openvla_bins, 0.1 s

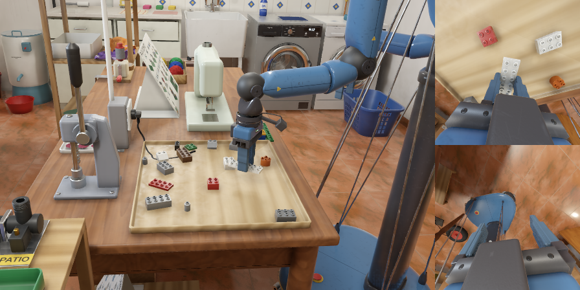R 510 -210 1575, -4 90 43, 65 -31 69, 94. L 80 54 1102, -3 91 42, 45 -36 82, 31. Base. Camera 1353, 4 -90 -43

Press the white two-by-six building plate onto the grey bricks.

128 128 128 128 128 128 255 126 117 148 127 140 133 52 128 128 128
